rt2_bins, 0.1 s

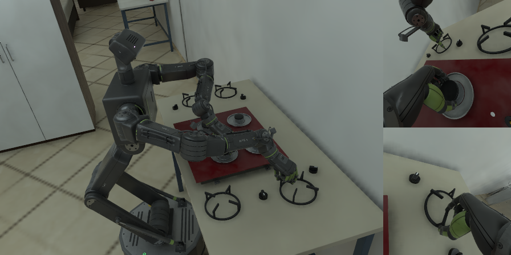R 650 -309 47, 0 0 -100, 86 -50 0, 26, tips 15 18 124, 16 74 125, 6 43 65, -10 41 58, -21 40 52. L 414 -121 81, 1 0 -100, -86 52 -1, 54, tips 15 -12 124, 21 -82 126, 4 -82 126, -13 -74 121, -28 -76 109. Base. Camera 374 -1249 983, -7 83 -56, 99 0 -11

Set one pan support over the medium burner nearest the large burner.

0 126 130 135 128 128 128 226 128 128 128 128 128 128 128 128 128 128 128 128 128 128 128 128 128 130 128 128 128 109 128 134 128 128 125 128 128 125 128 128 126 128 128 128 128 128 128 128
